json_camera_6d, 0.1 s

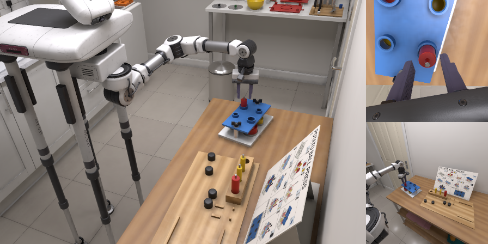R 276 -119 1557, 6 81 58, -98 -5 17, 39. Base. Camera 967, -6 -81 -58
{"arm": {"position": [0.276, -0.119, 1.557], "rotation": [-0.162, 0.580, -0.798, -0.985, -0.047, 0.166], "gripper": 0.039}, "base": [0.000, 0.000, 0.000]}

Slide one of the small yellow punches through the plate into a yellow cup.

{"arm": {"position": [0.270, -0.141, 1.514], "rotation": [-0.163, 0.580, -0.798, -0.985, -0.047, 0.167], "gripper": 0.039}, "base": [0.000, 0.000, 0.000]}
